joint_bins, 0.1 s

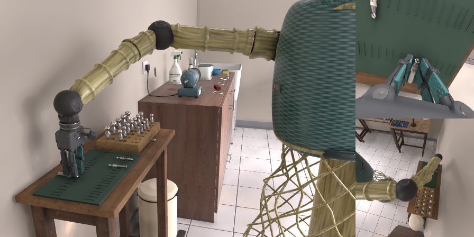R joints 97 11 57 68 107 64 -106, 903 24 41, 5 -2 -100, 37 93 0, 22. Torso joints 693. Camera 631 941 510, -9 -95 -31, -100 9 0

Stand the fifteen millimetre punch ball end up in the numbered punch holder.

127 127 128 127 128 127 128 51 128
